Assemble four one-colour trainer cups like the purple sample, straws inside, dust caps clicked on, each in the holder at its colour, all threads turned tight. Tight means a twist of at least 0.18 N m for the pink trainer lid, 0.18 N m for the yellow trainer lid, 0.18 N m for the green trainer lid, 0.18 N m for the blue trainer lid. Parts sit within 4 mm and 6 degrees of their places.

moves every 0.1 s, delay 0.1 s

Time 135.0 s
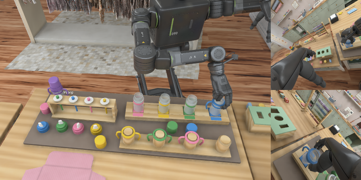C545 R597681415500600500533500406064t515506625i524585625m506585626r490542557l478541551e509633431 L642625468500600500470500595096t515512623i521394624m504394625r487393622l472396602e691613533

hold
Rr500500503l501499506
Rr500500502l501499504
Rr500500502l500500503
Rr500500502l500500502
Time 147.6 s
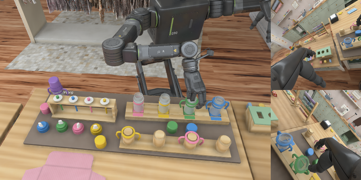C545 R564670405500600500531500405068t515505625i524588626m506588626r490540566l478539559e477627436 L642625468500600500470500595096t515512623i521394624m504394625r487393622l472396602e691613533

R491506450499501499500e505505498
R492509451499502499500e508506497
R492515454
R493519459499501500500
R495522472
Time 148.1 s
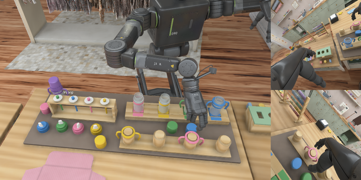C545 R559675377500600501529500404068t515505625i524588626m506588626r490540566l478539559e481631435 L642625468500600500470500595096t515512623i521394624m504394625r487393622l472396602e691613533

R498519486499501500500
R499513496
R499506500
hold
hold
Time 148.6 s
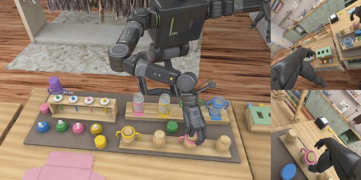C545 R559682371500600500528500404068t515505625i524588626m506588626r490540566l478539559e482634434 L642625468500600500470500595096t515512623i521394624m504394625r487393622l472396602e691613533

hold
R500506501
R500513501
R499517501
R499514500t500502500i500498500m500497500
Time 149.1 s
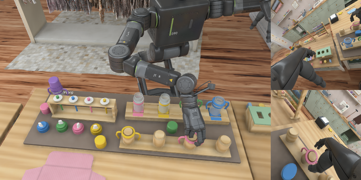C545 R559685372500600500528500404068t515505625i524588626m506588626r490540566l478539559e482636434 L642625468500600500470500595096t515512623i521394624m504394625r487393622l472396602e691613533

R499509500t500507500i500492500m500492500
Rt500501500i500500499m500499500
Rt500510500i500496500m500495499r500500499l501500499
Rt500501500m500497500r500500501l501500500
R499499501t500503500i500495500m500495500r500500501
